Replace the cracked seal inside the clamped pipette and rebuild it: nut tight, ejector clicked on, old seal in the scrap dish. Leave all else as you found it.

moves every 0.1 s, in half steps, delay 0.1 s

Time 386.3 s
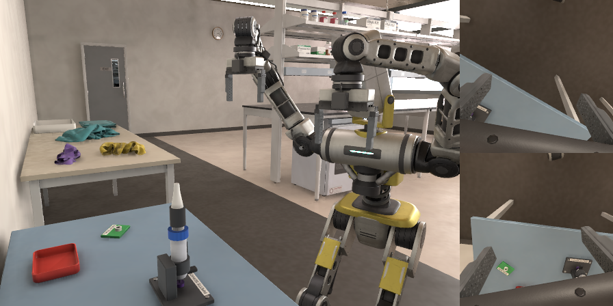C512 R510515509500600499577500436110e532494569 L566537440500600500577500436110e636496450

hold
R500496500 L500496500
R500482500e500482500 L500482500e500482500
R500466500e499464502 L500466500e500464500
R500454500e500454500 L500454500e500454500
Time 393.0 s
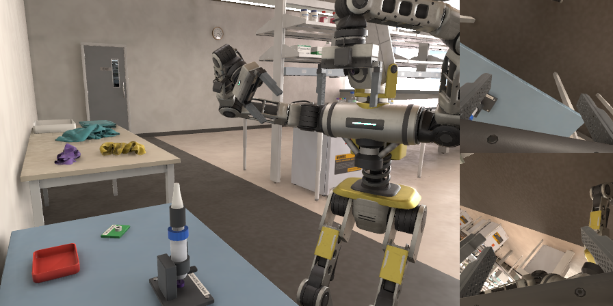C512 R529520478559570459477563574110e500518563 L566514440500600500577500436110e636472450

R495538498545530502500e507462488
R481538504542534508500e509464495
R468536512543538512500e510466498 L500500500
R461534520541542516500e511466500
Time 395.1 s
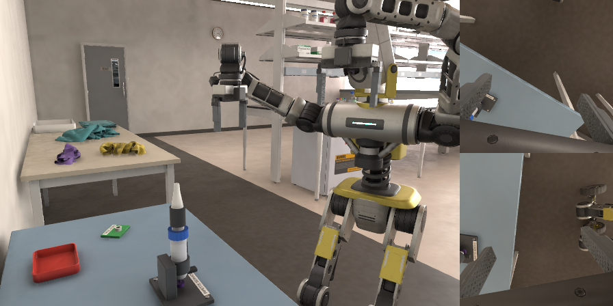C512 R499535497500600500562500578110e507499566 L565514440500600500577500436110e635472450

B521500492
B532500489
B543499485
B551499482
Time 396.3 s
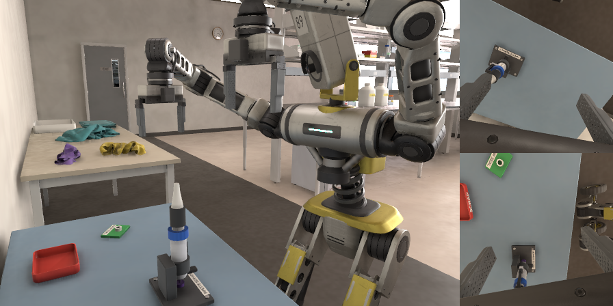C512 R448535471500600500575500566110e467499538 L503514403500600500565500424110e574472402

B545499483
R503500499 B535499487
B524500491
L504498502 B514500495
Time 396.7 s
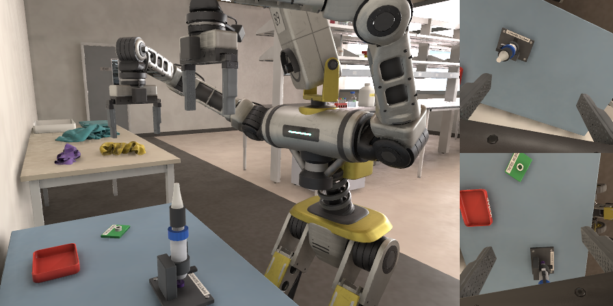C512 R435535466500600500578500563110e457499532 L487514396500600500562500421110e558472392

hold
hold
hold
hold
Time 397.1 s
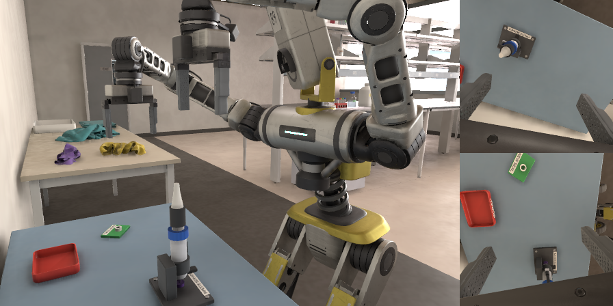C512 R435535466500600500578500563110e456499532 L487514396500600500561500421110e557472391

hold
hold
hold
L492522518500502500500
L481546538500506500500
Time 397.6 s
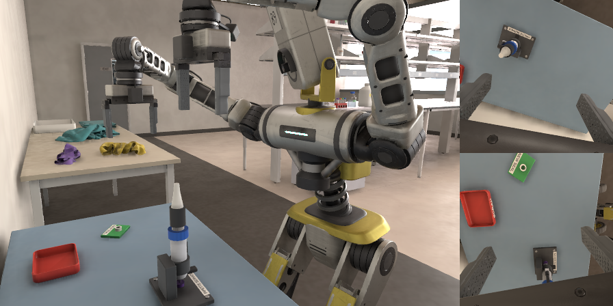C512 R434535466500600500578500563110e456499532 L487514396500600500561500421110e557472391

L471570555500508500500
L466584566500510500500e464512517
L469596565500510500500e461516520
L472594558500508500500e460520517
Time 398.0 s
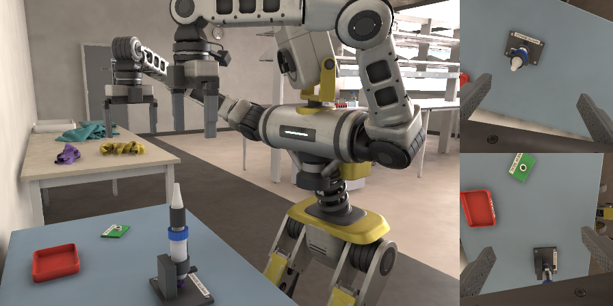C512 R434535466500600500578500563110e456499532 L480530408500600500556500417110e550475394

L479578543500506500500e467518511
L485554528e477514507
L494528513501502503500e490508502
L498510504502502501500e498502499
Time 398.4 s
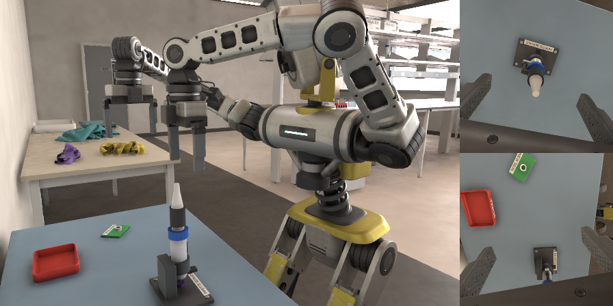C512 R434535466500600500578500563110e456499532 L476545417500600500553499415110e544478396

hold
hold
L491518490500502500460
L485538480500504500460
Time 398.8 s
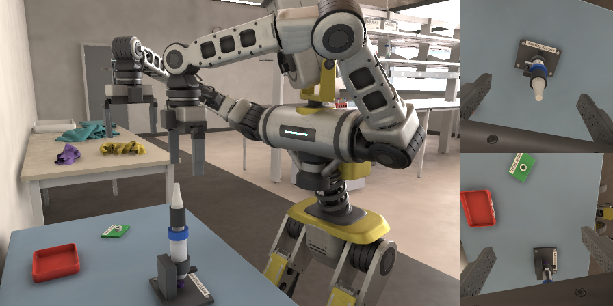C512 R434535466500600500578500563110e456499532 L476545417500600500552500415110e544479395

L480558476500506500460
L484568477500506500484
L489574486
L496574494e481522498
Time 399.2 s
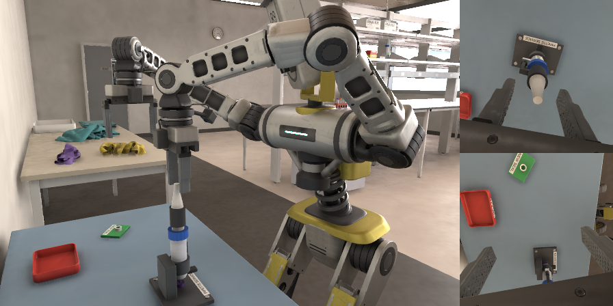C512 R434535466500600500578500563110e456499532 L472558412500600500549500413054e539486392

L500562500e486516502
L501544503
L500524500
hold
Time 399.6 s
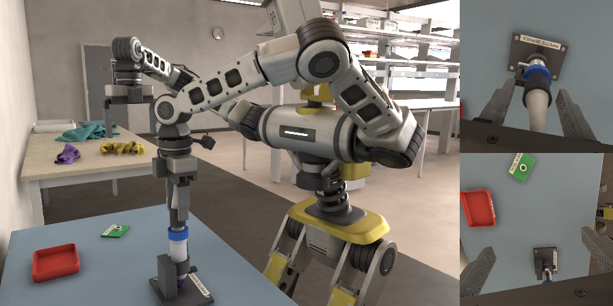C512 R434535466500600500578500563110e456499532 L472570412500600500549500413054e536489392

hold
hold
R500500500500500500460 L500498500500500500465
R500500500500500500460
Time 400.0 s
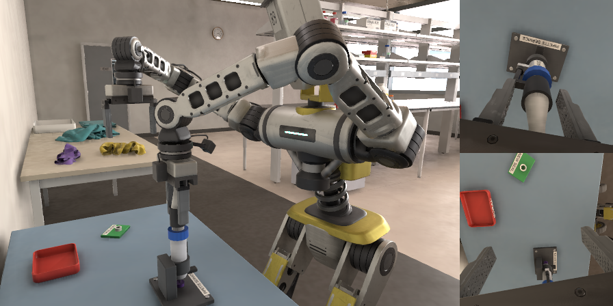C512 R434535466500600500578500563098e456499532 L472571411500600500549500413036e536489392

R500500500500500500460 L500500500
hold
hold
hold
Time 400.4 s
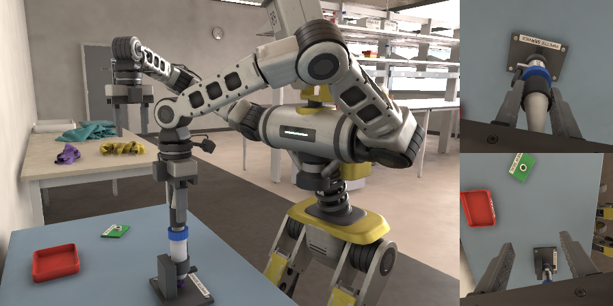C512 R434535466500600500578500563058e456499532 L472571411500600500549500413032e536489392

L499496502
L497492501
L497486501
L497480501
L497470501
L500462500499500502500
L502464501
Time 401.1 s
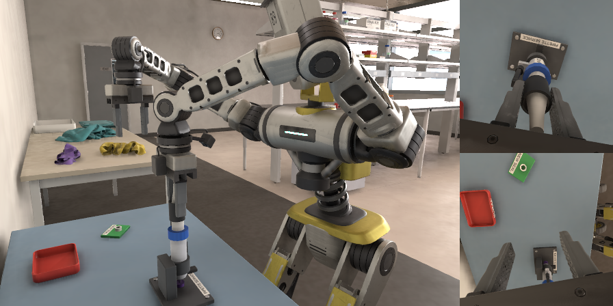C512 R434535466500600500578500563058e456499532 L472566412500600500549500413032e537487392

L500448500
L500422500e517476512
L500398500e519470517
L502384496e519470517
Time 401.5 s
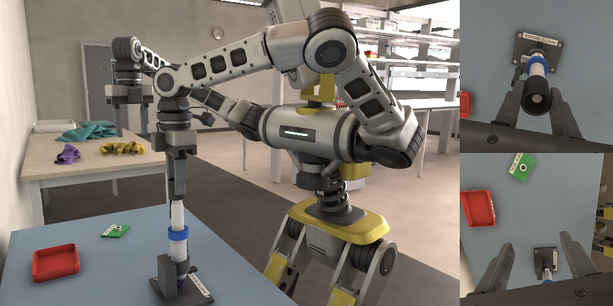C512 R434535466500600500578500563058e456499532 L472550411499600500549500413032e541482394

L505380493e517474516
R507502488504500502500 L517402471e526478501
R521504468507500505500 L538436434e543482471
R538508443511502509500 L554470402e556492442
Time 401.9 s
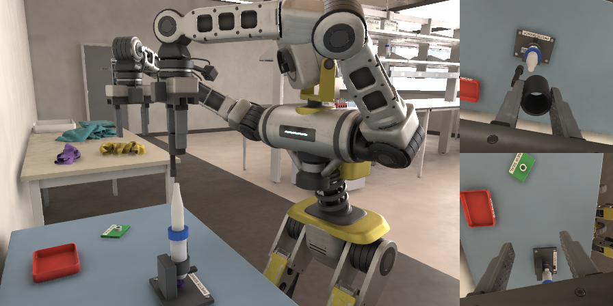C512 R436536463498600502578500563058e456497529 L476529405499600500549500413032e548477393

R552510422518502514500 L562494390e563508423
R562512409521504516500 L563506388e564514424
R565512402521504516500 L563508388e563524423
R568512401521502516500e539458368 L563508388
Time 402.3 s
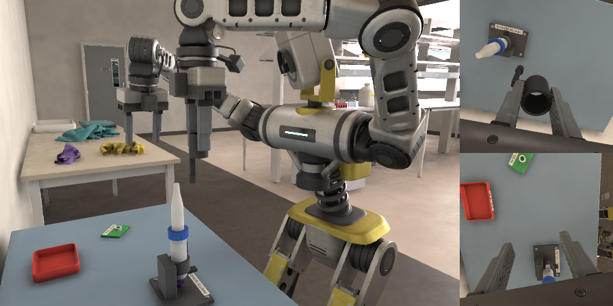C512 R449538445487598517579500561058e459489507 L490529381499600500549501413032e562480377

R566514400521502516500e554464362 L563508388
R566512400521504516500e567478359 L561506391
R568512401521504516500e582492359 L558504399e547536453
R562526409520502515500e579514371 L549506414
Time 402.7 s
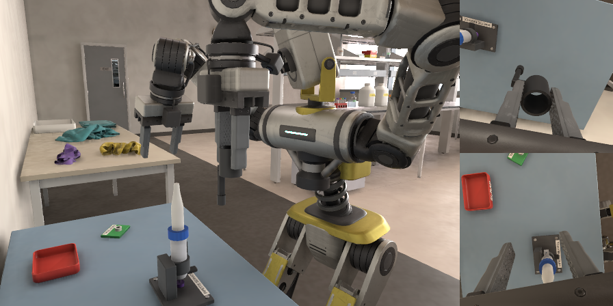C512 R463540424477592533581500559058e473484477 L503530358499600500549500413032e574486366

R552546422517500512500 L535506435
R533570449512500507500 L521502463
R514588478505500504500 L506500485
R502594496
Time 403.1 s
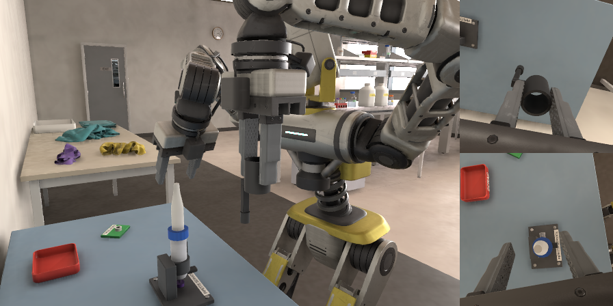C512 R471554412471586541581500558058e482493460 L509531349500600500549500413032e578489363

R499592502 L499498502
R500582500
R502568501e484534491 L500500500
R500556500
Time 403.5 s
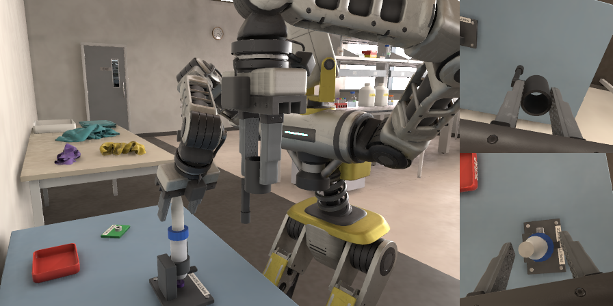C512 R471572412471586541581500558058e479501457 L509531349500600500549500413032e578489363

R500550500
R500536500
hold
R500502500
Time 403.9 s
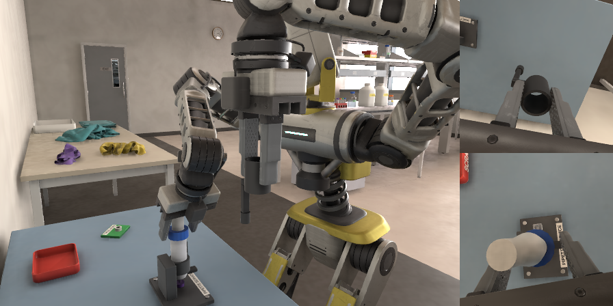C512 R471580412471586541581500558058e477505456 L508531349500600500549500413032e578489363

hold
hold
R500500500500500500470
hold
hold
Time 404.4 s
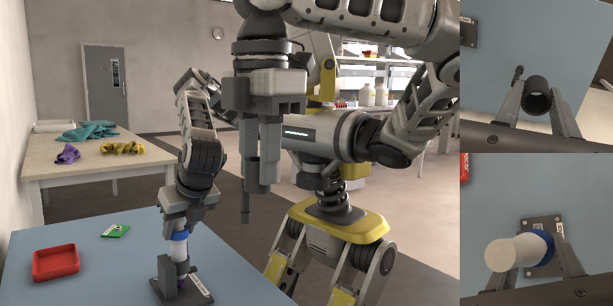C512 R471580412471587541581500558042e477505456 L508531349500600500549500413032e578489363

hold
R500500500500492500500
R501500498500476500500
R502500496500454500500
R502500496500430500500
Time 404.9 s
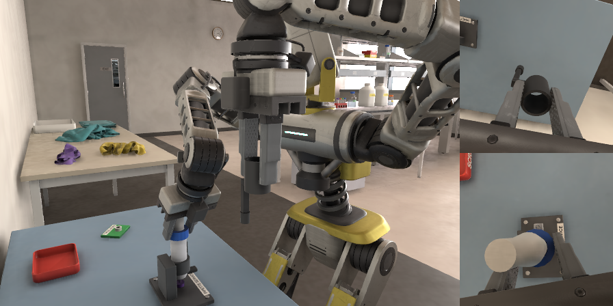C512 R471580412466587537574500567042e477503457 L508531349500600500549500413032e578489363

R500500496500408500500
R500500496500392500500
R500500496500386500500
R502500495501386498500
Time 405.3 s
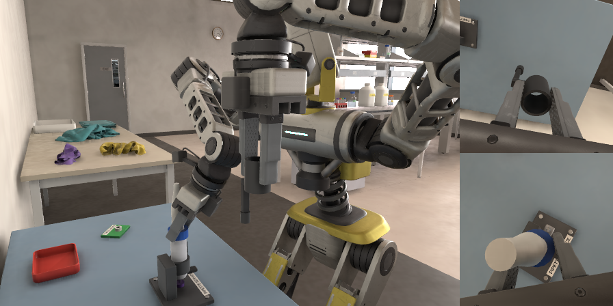C512 R471579411450586507514500599042e472495467 L508531349500600500549500413032e578489363

R502500495501386498500
R504500495500384500500e451490586
R503500497500388500500
R505500498501398498500
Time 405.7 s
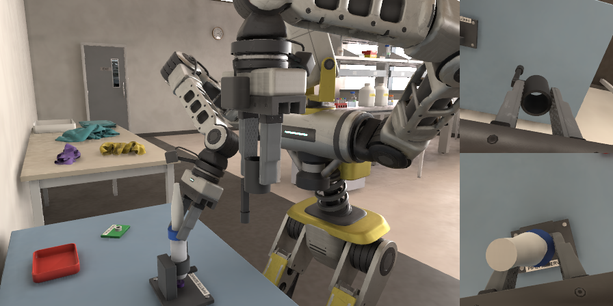C512 R471579410462586467434500575042e462493484 L508531349500600500549500413032e578489363

R504500500501406498500e466516572
R504500500500418500500
R504500500500428500500
R504500500500434500500e474538539
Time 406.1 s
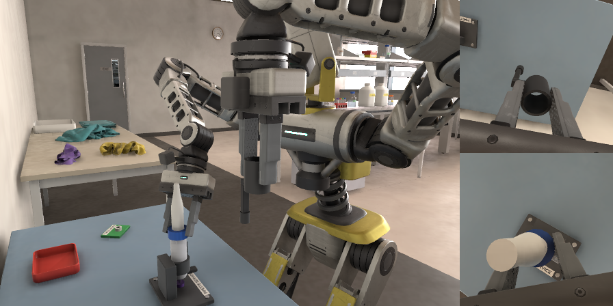C512 R472579410490586451402500519042e455497498 L508531349500600500549500413032e578489363

R504500500500434500500
R504500502500432500500
R504500502500432500500
R504502502502430501500
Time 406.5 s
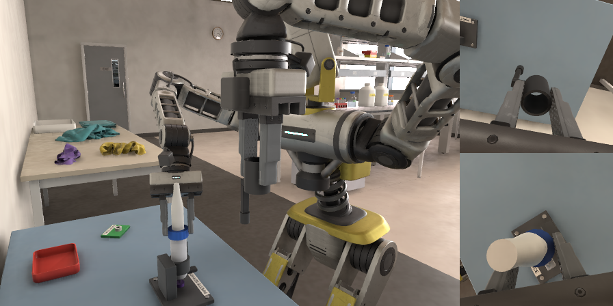C512 R472579410515586452405500470042e449509503 L508531349500600500549500413032e578489363

R504502502500422500500
R502502501500414500500
R501502503501404503500
R501502503499394502500
